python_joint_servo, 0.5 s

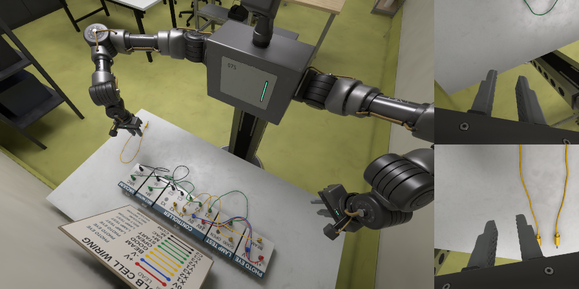R joints 98 63 -115 113 -74 3 117, 403 -427 136, -11 5 -99, 35 -93 -8, 26. L joints 139 56 -132 112 -80 39 107, 408 396 349, -19 -20 -96, -51 -82 27, 26. Torso joints 796. Base. Camera 708 188 946, -48 -25 -84, -50 87 3
right.servo_j([1.706, 1.103, -2.010, 1.970, -1.294, 0.050, 2.050])
right.gripper.move(0.026)
left.servo_j([2.418, 0.980, -2.304, 1.953, -1.389, 0.687, 1.861])
left.gripper.move(0.026)
torso.move(0.796)
base.move(0.000, 0.000, 0.000)

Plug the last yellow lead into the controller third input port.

right.servo_j([1.688, 0.814, -2.382, 1.633, -1.390, 0.329, 1.949])
left.servo_j([2.419, 0.979, -2.304, 1.951, -1.391, 0.690, 1.860])
torso.move(0.795)
